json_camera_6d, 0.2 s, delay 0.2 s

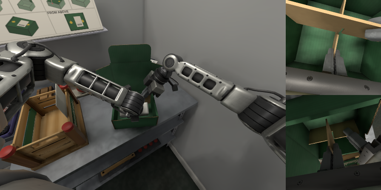R -4 10 516, -56 62 55, 11 71 -69, 2. L -39 93 528, -4 32 95, 99 -8 7, 2. Base. Head 13 46. Camera 498, 0 -70 -72
{"right": {"position": [-0.004, 0.010, 0.516], "rotation": [0.824, 0.326, 0.464, 0.106, 0.715, -0.691], "gripper": 0.002}, "left": {"position": [-0.039, 0.093, 0.528], "rotation": [-0.094, -0.943, 0.320, 0.995, -0.076, 0.068], "gripper": 0.002}, "base": [0.000, 0.000, 0.000], "head": [0.220, 0.801]}

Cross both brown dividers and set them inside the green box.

{"right": {"position": [-0.005, 0.028, 0.534], "rotation": [0.824, 0.326, 0.464, 0.106, 0.715, -0.691], "gripper": 0.000}, "left": {"position": [-0.039, 0.093, 0.528], "rotation": [-0.094, -0.943, 0.320, 0.995, -0.076, 0.068], "gripper": 0.000}, "base": [0.000, 0.000, 0.000], "head": [0.219, 0.801]}
